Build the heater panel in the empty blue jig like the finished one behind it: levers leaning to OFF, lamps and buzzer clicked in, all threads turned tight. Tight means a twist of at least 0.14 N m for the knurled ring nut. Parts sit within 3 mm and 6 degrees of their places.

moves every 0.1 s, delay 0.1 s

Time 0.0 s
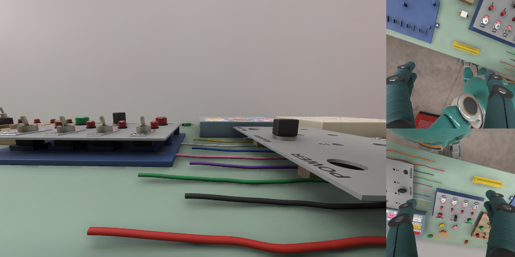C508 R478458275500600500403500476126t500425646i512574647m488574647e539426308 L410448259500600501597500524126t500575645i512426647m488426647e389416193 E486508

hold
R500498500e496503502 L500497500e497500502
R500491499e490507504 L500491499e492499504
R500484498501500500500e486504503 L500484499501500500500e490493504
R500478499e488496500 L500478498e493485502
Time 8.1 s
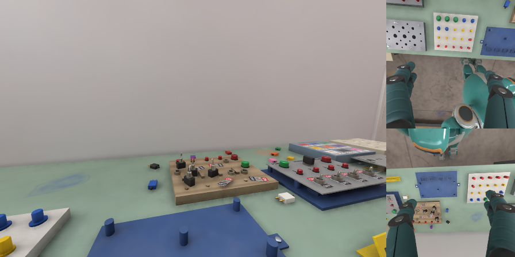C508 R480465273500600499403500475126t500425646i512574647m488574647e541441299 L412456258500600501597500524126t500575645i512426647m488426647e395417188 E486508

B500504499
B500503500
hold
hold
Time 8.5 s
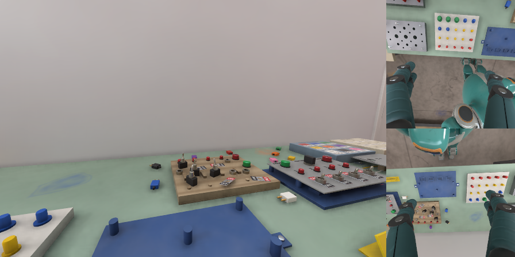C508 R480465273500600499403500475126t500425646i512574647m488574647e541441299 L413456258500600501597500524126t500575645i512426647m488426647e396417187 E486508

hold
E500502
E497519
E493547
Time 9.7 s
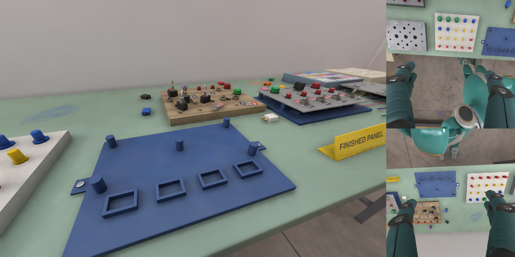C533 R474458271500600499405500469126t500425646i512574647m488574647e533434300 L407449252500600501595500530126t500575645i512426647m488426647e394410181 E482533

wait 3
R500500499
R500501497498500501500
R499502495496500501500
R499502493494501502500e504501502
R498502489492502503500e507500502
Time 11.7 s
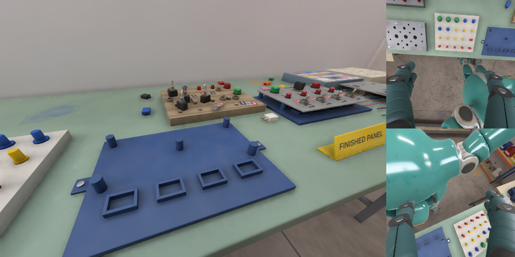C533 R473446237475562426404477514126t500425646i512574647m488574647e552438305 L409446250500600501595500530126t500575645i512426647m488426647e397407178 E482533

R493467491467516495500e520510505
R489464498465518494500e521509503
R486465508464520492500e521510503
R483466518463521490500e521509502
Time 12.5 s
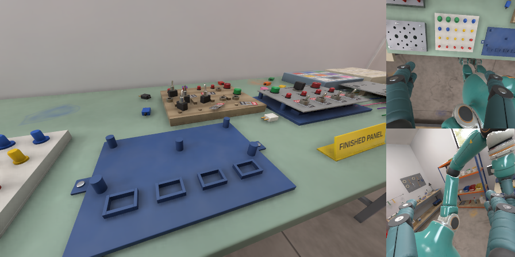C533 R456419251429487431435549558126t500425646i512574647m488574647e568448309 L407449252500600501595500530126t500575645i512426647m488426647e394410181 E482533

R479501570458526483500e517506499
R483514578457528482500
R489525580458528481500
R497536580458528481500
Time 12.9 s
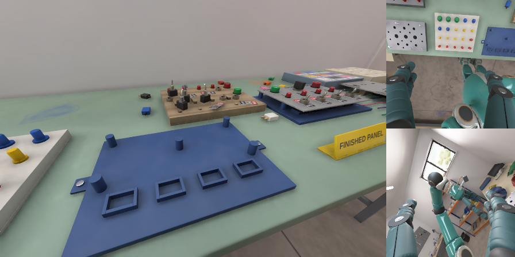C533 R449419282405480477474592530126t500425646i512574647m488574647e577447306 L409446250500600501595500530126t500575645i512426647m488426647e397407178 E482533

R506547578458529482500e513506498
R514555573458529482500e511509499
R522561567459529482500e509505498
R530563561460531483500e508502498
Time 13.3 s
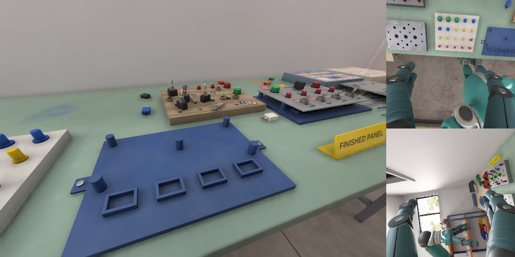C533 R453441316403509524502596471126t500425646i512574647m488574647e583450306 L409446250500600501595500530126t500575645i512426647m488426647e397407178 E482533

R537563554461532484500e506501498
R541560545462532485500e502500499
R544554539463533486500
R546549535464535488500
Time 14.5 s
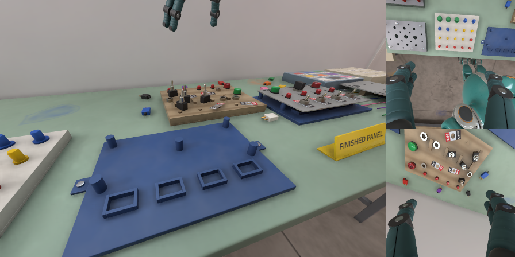C533 R502494355485596524423504436126t500425646i512574647m488574647e575451308 L407449252500600501595500530126t500575645i512426647m488426647e394410180 E482533

R517500498487519496500e492493500
R514499497489516496500
R512499496491513496500
R509500496493511497500
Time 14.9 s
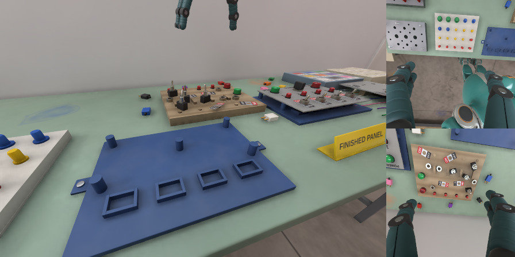C533 R509494354496600508409500459126t500425646i512574647m488574647e572449308 L407449252500600501595500530126t500575645i512426647m488426647e395410180 E482533

R507498498494509498500
R505498498496506498500
R503499498497504499500
R501500499
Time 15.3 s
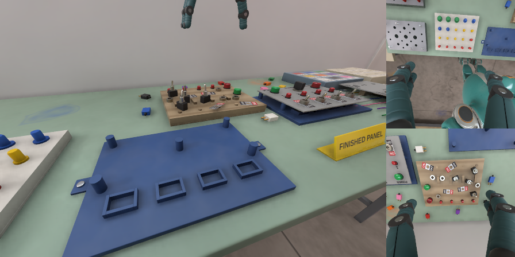C533 R512494352500600501404500471126t500425646i512574647m488574647e571449309 L407449252500600501595500530126t500575645i512426647m488426647e395410180 E482533

hold
hold
hold
R500504500500505499500t500508500i500492500m500492500
R499508499500512499500t500512500i500488500m500488500
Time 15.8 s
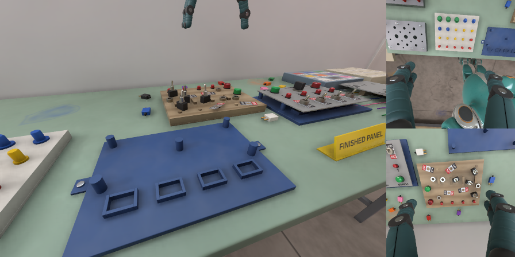C533 R512494352500600500404500472126t500425646i512573647m488573647e571449309 L407449252500600501595500530126t500575645i512426647m488426647e395410180 E482533

R497516497500521500500t500511500i500489500m500489500
R495522496501529501500t500508499i500490499m500490499
R495529496501537500500t500507500i500489500m500489500e503509502
R494531495500542500500t500506500i500489500m500489500e501509502
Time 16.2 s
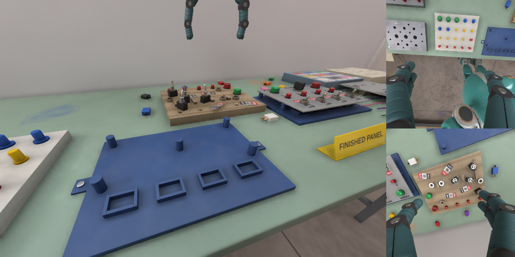C533 R512500349500600500400500508101t500439646i512558647m488558647e573451308 L409446250500600501595500530126t500575645i512426647m488426647e397408178 E482533

R494533495500542501500t500506500i500488500m500488500e501512502
R494533496501540501500t500507500i500489500m500489500
R496531496500532500500t500508500i500489500m500489500
R497527497500522500500t500508500i500488500m500488500
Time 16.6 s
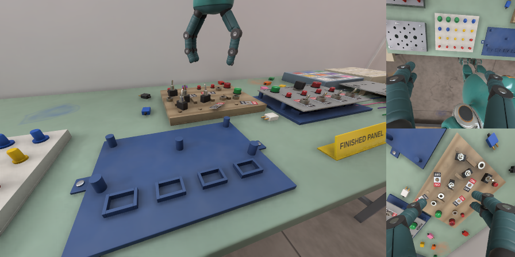C533 R508516349501600500423500564080t500447646i512544647m488544647e571458310 L407448252500600501595500530126t500575645i512426647m488426647e394410181 E482533

R498518499500512500500t500509500i500488500m500488500
R499512499t500509500i500488500m500488500
R500505500t500509500i500488500m500488500
Rt500511500i500494500m500494500
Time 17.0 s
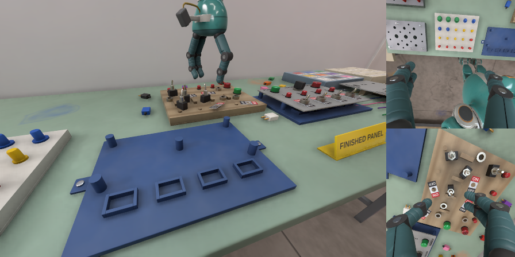C533 R507523348501600500434501575055t500458646i512530647m488530647e571461311 L407448252500600501595500530126t500575645i512426647m488426647e394410181 E482533

Rt500512500i500494500m500494500
Rt500512500
Rt500502499
Rt500503499i500496499m500496499
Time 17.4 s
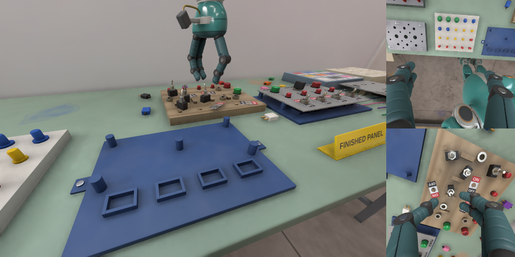C533 R509521346501600500434501575035t500471646i512523647m488523647e573459309 L409446250500600501595500530126t500575645i512426647m488426647e397407178 E482533

Rt500507498i500493498m500493498
Rt500505500i500500499m500500499
Rt500504501i500502501m500502501
Rt500505499i500497500m500497500
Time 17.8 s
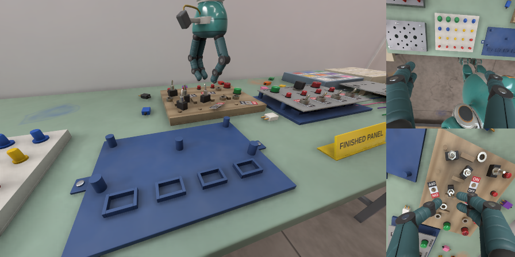C533 R509521346501600500434501575026t500476645i512520646m488520646e573459309 L409446250500600501595500530126t500575645i512426647m488426647e397407178 E482533

Rt500501501i500502501m500502501
Rt500499500
hold
R500501500t500499500
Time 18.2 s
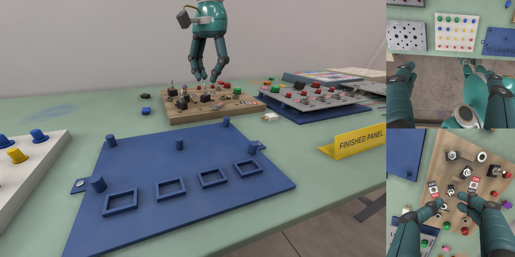C533 R509521346501600500434501575027t500477645i512521647m488521647e573459309 L409446250500600501595500530126t500575645i512426647m488426647e397407178 E482533

R500504500500501500500
R500509499
R500515499
R499521500501500501500
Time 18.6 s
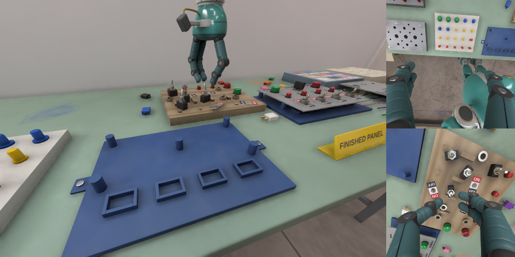C533 R509524346501600500434501575028t500477645i512522647m488522647e573461309 L409446250500600501595500530126t500575645i512426647m488426647e397407178 E482533

R499522500
R500519500
R500513499
R500508500
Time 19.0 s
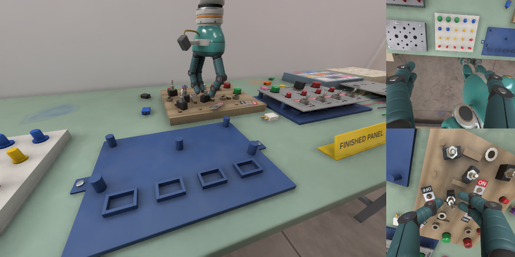C533 R509532346500600501434500575028t500477645i512522647m488522647e573465309 L409446250500600501595500530126t500575645i512426647m488426647e397407178 E482533

hold
R500501500
hold
hold
Rt500502500i500497500m500497500
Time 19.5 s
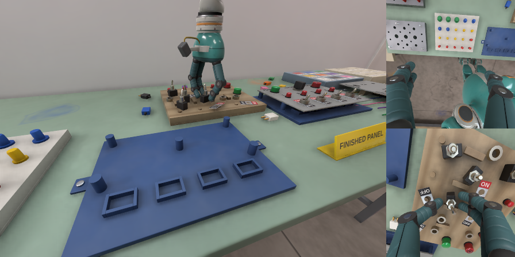C533 R509534346500600501434499575028t500477645i512522647m488522647e573466309 L409446250500600501595500530126t500575645i512426647m488426647e397407178 E482533

Rt500505500i500494500m500494500
hold
Rt500505500i500494500m500494500
Rt500505500i500494500m500494500
Rt500505500i500494500m500494500
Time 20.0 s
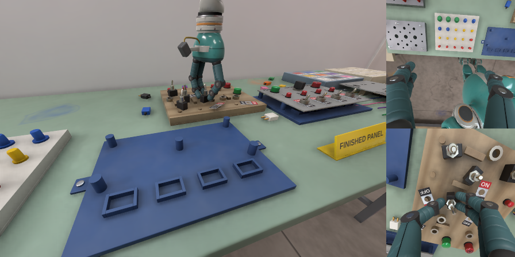C533 R509534346500600501434499575016t500483645i512515647m488515647e573466309 L409446250500600501595500530126t500575645i512426647m488426647e397407178 E482533

Rt500501500i500499499m500499499
Rt500504498i500496498m500497498
Rt500508496i500494497m500494497
Rt500511496i500491497m500491497
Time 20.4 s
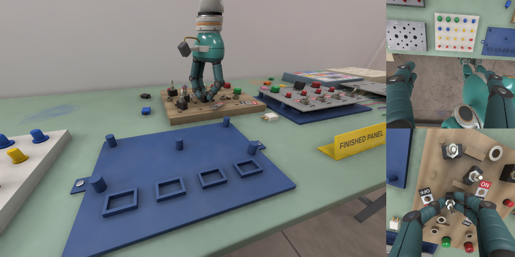C533 R509534346500600501434499575012t500484645i512514647m488514647e573466309 L409446250500600501595500530126t500575645i512426647m488426647e397407178 E482533

Rt500510496
hold
hold
R500495500e499494500
R500489500
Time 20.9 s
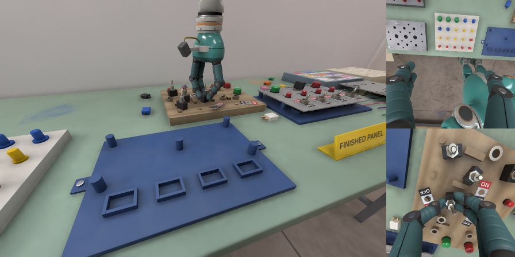C533 R509534346500600501434500575011t500485645i512513647m488513647e573465309 L409446250500600501595500530126t500575645i512426647m488426647e397407178 E482533

R500479500
R500474498499499500500
R497470494500495500500
R495471488500488500500
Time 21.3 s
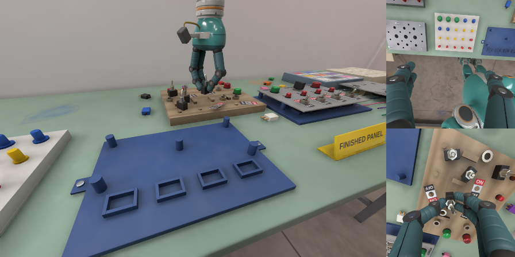C533 R509524346500600500433500574011t500485645i512513647m488513647e574460309 L409446250500600501595500530126t500575645i512426647m488426647e397407178 E482533

R491478479499478500500
R487487470499470499500
R484494463500463499500e499494500
R483498459500458500500e497495500
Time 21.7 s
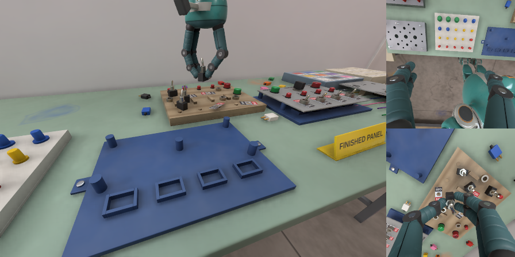C533 R504516335500600500410500545011t500485645i512513647m488513647e573456309 L409446250500600501595500530126t500575645i512426647m488426647e397407178 E482533

R483500457499456500500e495499500
R482500456499456500500e491501501
R482501457499457500500e488502502
R482501457499456500500e485502502
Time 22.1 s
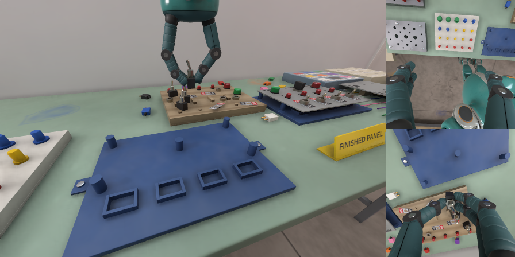C533 R497516316500600500402500479011t500485645i512513647m488513647e570456309 L409446250500600501595500530126t500575645i512426647m488426647e397408178 E482533

R482499457499456500500e482501502
R482499456500456500500e479501501
R482500456500456500500e477502501
R482500457499456500500e474502500
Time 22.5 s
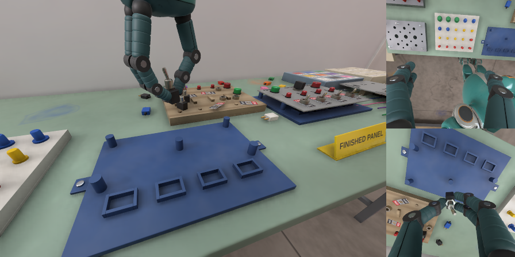C533 R489515296500600500437500423011t500485645i512513647m488513647e561456309 L409446250500600501595500530126t500575645i512426647m488426647e397407178 E482533

R482502457499456500500e472503499
R482500458500457501500
R485504463500462501500
R487510468500468500500
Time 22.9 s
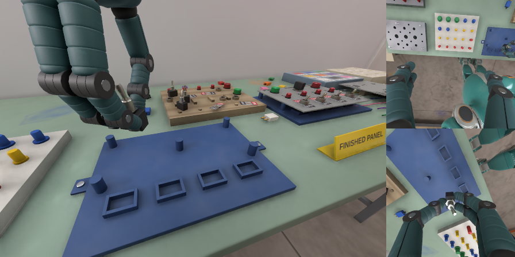C533 R479519280499600499497499400011t500485645i512513647m488513647e546460310 L407449252500600501595500530126t500575645i512426647m488426647e395410180 E482533

R491518477499477500500
R495524486499486500500
R497527493500493500500
R499525498
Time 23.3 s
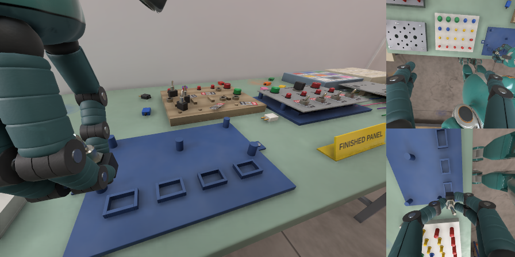C533 R478525269500600499528499404011t500485645i512513647m488513647e542465307 L409446250500600501595500530126t500575645i512426647m488426647e397407178 E482533

R500519501
R500512501
R500505500
hold
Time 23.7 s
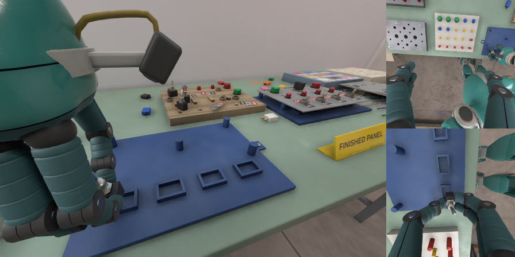C533 R476534271500600499528499404011t500485645i512513647m488513647e540471309 L407449252500600501595500530126t500575645i512426647m488426647e395410180 E482533

hold
hold
R501501501499500500500
R501503503498499500500
R501504505498499500500
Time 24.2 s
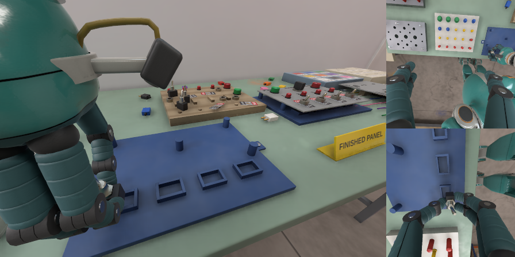C533 R478533269500600498528498404011t500485645i512513647m488513647e543469307 L409446250500600501595500530126t500575645i512426647m488426647e397407178 E482533

R501504505498499500500
R501503504498499499500
R500503504498499499500
R500504503498500500500
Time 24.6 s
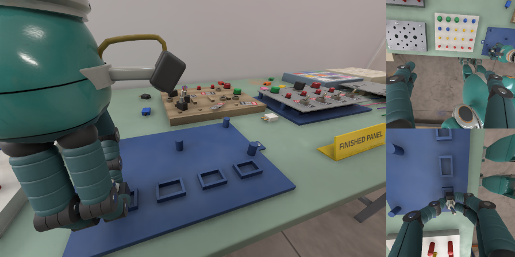C533 R476537273500600495530495405011t500485645i512513647m488513647e542473309 L407449252500600501595500530126t500575645i512426647m488426647e395410180 E482533

R500505502499500500500
R501506501
R500506500
R500505500
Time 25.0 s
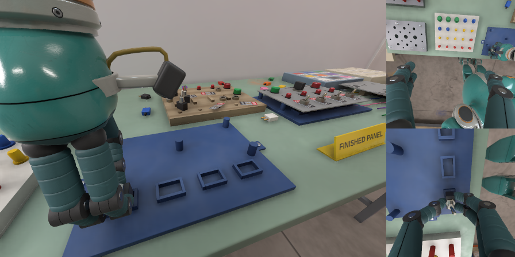C533 R477539274501600493530493405011t500485645i512513647m488513647e543474309 L407449252500600501595500530126t500575645i512426647m488426647e394410180 E482533

R500503500
R500502500
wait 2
Rt500506498i500494498m500494498
Rt500502499i500498499m500498499
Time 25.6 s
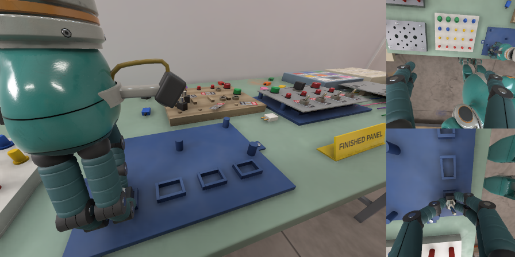C533 R478538272501600493530494405011t500485645i512513647m488513647e545472308 L409446250500600501595500530126t500575645i512426647m488426647e397407178 E482533

Rt500499500i500501500m500501500
Rt500498500i500503500m500502500
Rt500497500i500504500m500504500
Rt500496500i500505500m500505500
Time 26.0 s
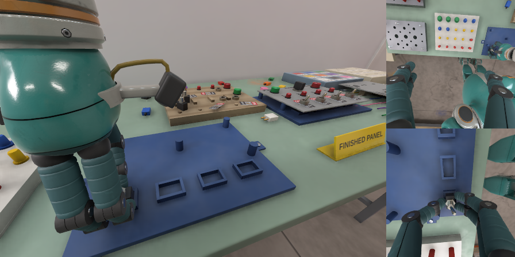C533 R478538272501600493530494405016t500482645i512516647m488516647e545472308 L409446250500600501595500530126t500575645i512426647m488426647e397407178 E482533

Rt500494500i500505500m500506500
Rm500504500
Rt500499500
hold
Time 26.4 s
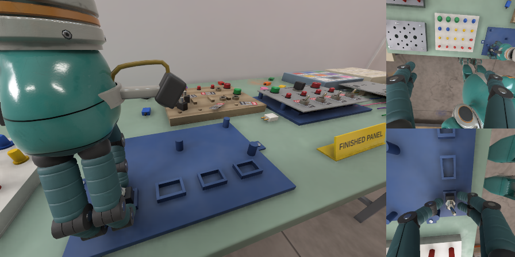C533 R478538272501600493530494405026t500478645i512521647m488521647e545472308 L409446250500600501595500530126t500575645i512426647m488426647e397407178 E482533

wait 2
R500495500
R500489500
R500480500
R500473500
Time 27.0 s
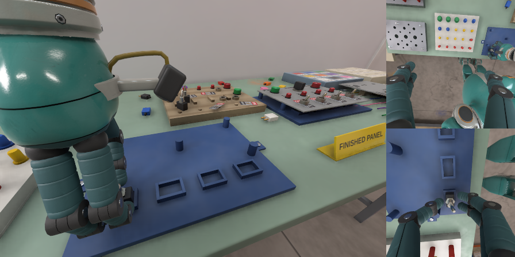C533 R476537274500600494530494405026t500478645i512521647m488521647e543472310 L407449252500600501595500530126t500575645i512426647m488426647e395410180 E482533

R500467502499502500500
R501465506500506499500t500499501i500501500m500501500e503476501
R502471514500514499500e506478501
R503480521500523499500t500499500
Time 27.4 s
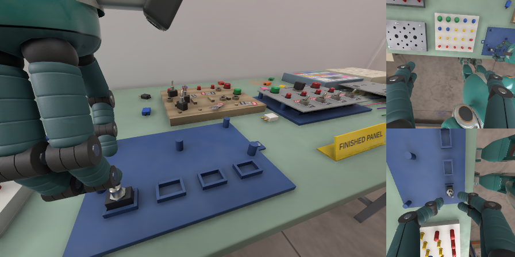C533 R479520274501600494524494403027t500478646i512521647m488521647e547460308 L409446250500600501595500530126t500575645i512426647m488426647e397407178 E482533

R505489529501532498500
R505495536501539498500
R505499540501543498500
R506500541501544498500
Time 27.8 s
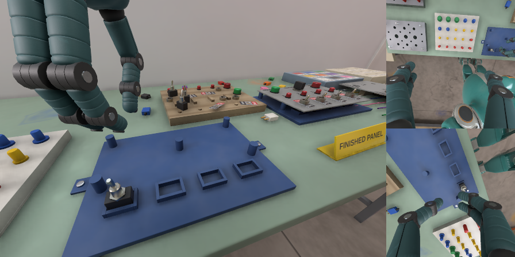C533 R481516287500600494472494404028t500477645i512522647m488522647e553458309 L409446250500600501595500530126t500575645i512426647m488426647e397407178 E482533

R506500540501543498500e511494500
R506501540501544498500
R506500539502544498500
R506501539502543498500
